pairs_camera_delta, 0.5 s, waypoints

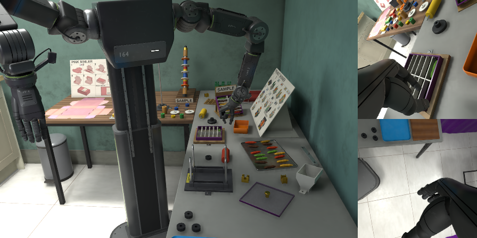R -360 4 768, -32 45 83, 41 86 -30, 81, tips 13 -10 103, 18 89 104, 3 90 105, -11 90 102, -24 88 86. L 253 16 1568, 7 97 25, 75 11 -65, 9, tips 13 -24 105, 13 -55 105, 5 -37 62, -8 -34 55, -18 -33 50. Base. Camera 716, -6 -93 -37

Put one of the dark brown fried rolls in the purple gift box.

R: position x=+0 y=+0 z=+0 | L: position x=+26 y=+15 z=-38 rotation rx=+5.8 ry=+22.7 rz=+1.7 grip=+1 thumb thumb_x=+0 thumb_y=+0 thumb_z=+0 index index_x=+0 index_y=+0 index_z=+0 middle middle_x=+0 middle_y=+0 middle_z=-1 ring ring_x=+0 ring_y=+0 ring_z=-1 little little_x=+0 little_y=+0 little_z=+0
